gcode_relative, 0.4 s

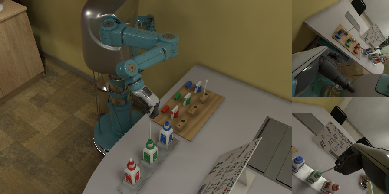R 304 -599 370, -1 1 -100, 89 -47 -1, 5, tips 16 35 124, 22 53 126, 4 57 126. L 190 133 183, -32 -92 -22, -80 14 58, 96, tips 15 12 123, 21 -106 124, 4 -106 125. Base. Camera 428 -1448 1281, -12 71 -69, 99 16 -1

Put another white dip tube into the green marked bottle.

T1 G91 G1 X1.0 Y0.7 Z-7.6 A-0.7 B0.3 C0.0 S2.0
